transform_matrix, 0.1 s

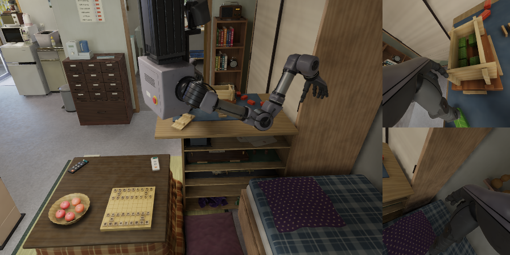R 593 -424 391, 0 0 -100, 100 0 0, 96, tips 15 -12 123, 26 105 124, 5 106 125, -16 106 122, -40 102 103. L 551 560 152, -10 2 -99, -99 -3 10, 51, tips 15 -1 124, 25 -92 125, 5 -44 74, -11 -40 66, -27 -38 60. Base. Camera -506 -1074 914, 44 73 -52, 85 -52 -1
right matrix: 0.000 1.000 0.000 0.593 1.000 0.000 0.002 -0.424 0.002 0.000 -1.000 0.391; gripper: 0.096; thumb: 0.015 -0.012 0.123; index: 0.026 0.105 0.124; middle: 0.005 0.106 0.125; ring: -0.016 0.106 0.122; little: -0.040 0.102 0.103
left matrix: 0.028 -0.994 -0.102 0.551 -0.999 -0.030 0.018 0.560 -0.021 0.101 -0.995 0.152; gripper: 0.051; thumb: 0.015 -0.001 0.124; index: 0.025 -0.092 0.125; middle: 0.005 -0.044 0.074; ring: -0.011 -0.040 0.066; little: -0.027 -0.038 0.060
base: 0.000 0.000 0.000

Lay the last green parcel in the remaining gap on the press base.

right matrix: 0.000 1.000 0.000 0.593 1.000 0.000 0.000 -0.425 0.000 0.000 -1.000 0.391
left matrix: 0.154 -0.987 -0.041 0.522 -0.988 -0.154 0.002 0.593 -0.008 0.041 -0.999 0.128; index: 0.024 -0.091 0.125
